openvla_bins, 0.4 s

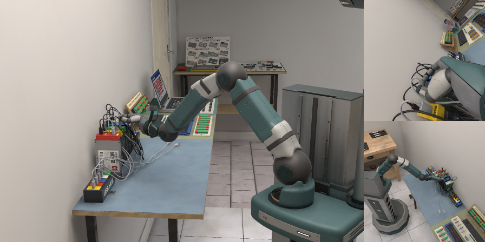R -254 -13 1698, -100 -9 -2, 0 -19 98, 0, tips 22 39 107, 19 52 109, 7 45 62. Base. Camera 681, -2 -96 -29

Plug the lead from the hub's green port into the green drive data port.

138 109 126 128 132 129 0 127 123 132 127 133 132 128 128 128 128 128 128
